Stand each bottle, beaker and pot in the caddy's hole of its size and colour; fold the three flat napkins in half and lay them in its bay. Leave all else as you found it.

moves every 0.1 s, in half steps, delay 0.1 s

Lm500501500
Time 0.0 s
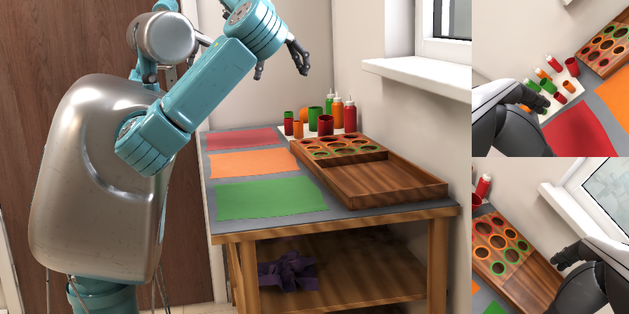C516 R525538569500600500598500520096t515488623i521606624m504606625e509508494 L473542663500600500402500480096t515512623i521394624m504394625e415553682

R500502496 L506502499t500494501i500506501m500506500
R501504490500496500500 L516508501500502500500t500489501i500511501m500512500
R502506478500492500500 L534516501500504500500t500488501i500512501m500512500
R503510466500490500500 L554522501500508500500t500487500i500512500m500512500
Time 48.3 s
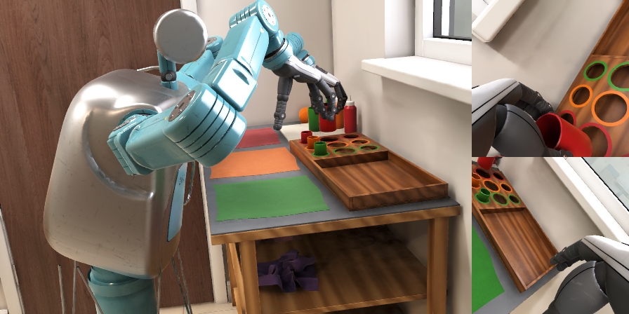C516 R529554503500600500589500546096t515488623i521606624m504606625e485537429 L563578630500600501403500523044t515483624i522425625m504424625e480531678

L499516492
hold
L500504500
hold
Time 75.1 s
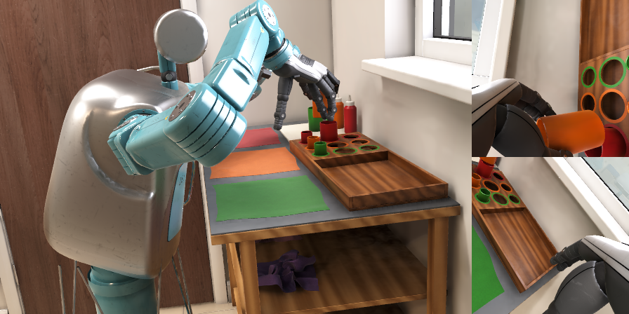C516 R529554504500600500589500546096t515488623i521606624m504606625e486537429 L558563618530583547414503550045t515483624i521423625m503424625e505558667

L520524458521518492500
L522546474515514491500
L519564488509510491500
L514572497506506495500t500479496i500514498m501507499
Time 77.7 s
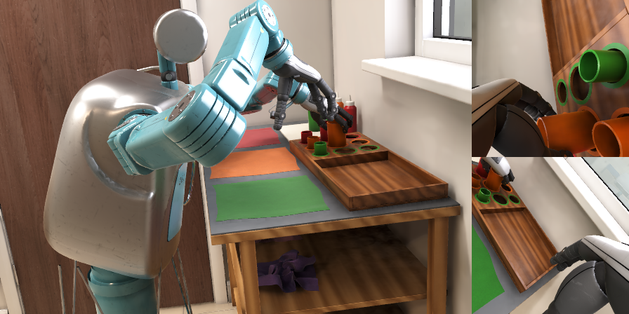C516 R529554503500600500589500546096t515488623i521606624m504606625e485537429 L565587611542575551422502562045t515483624i521423625m504424625e503570667

L500512500e496498504
L500512500
L500510500
L498512500
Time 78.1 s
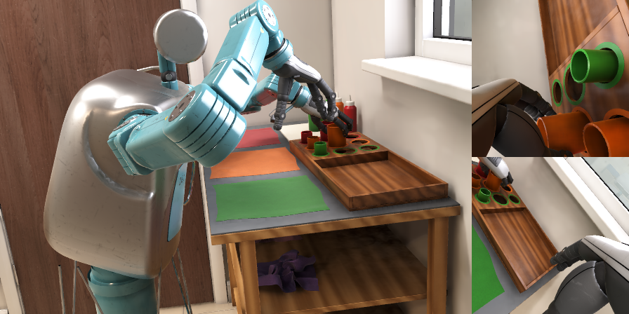C516 R529554503500600500589500546096t515488623i521606624m504606625e486537429 L565590611542575551422502562045t515483624i521423625m504424625e502571668

L500510500
L500508500
L500510500
L500500500
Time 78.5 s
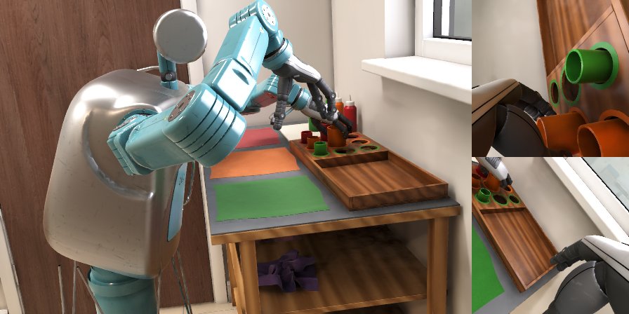C516 R529554503500600500589500546096t515488623i521606624m504606625e485537429 L565590611542575551422502562045t514483624i521423625m504424625e502571668

hold
hold
hold
hold
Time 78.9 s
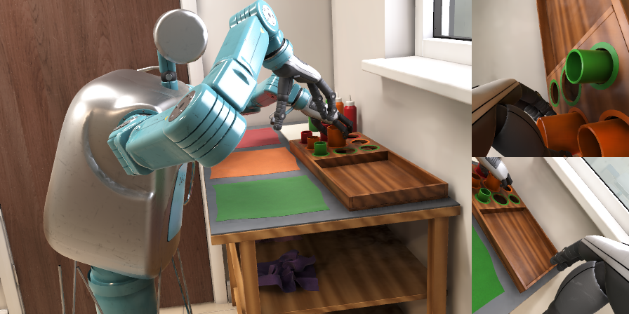C516 R529554503500600500589500546096t515488623i521606624m504606625e486537429 L565590611542575551422502562045t514483624i521423625m504424625e502571668

hold
Lt503485498i499510499m500505499
Lt501496500i500503500m500502500
Lt500501500i500499500m500499500
Lt500501500i500499500m500499500
Lt500501500i500498500m500498500
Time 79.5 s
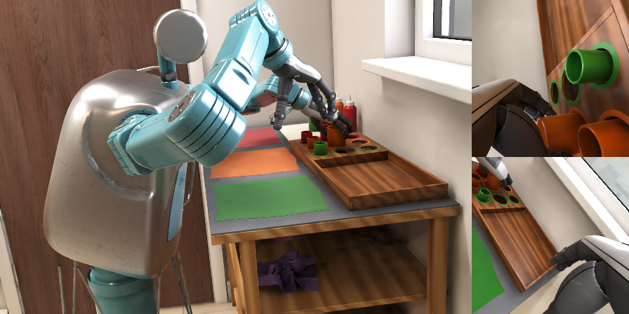C516 R529554503500600500589500546096t515488623i521606624m504606625e486537429 L565590611542575551422502562049t514485624i521422626m504422626e502571668

Lt500502500i500498500m500498500
Lt500506500i500494500m500494500
Lt501506500i500494500m500493500
hold
hold
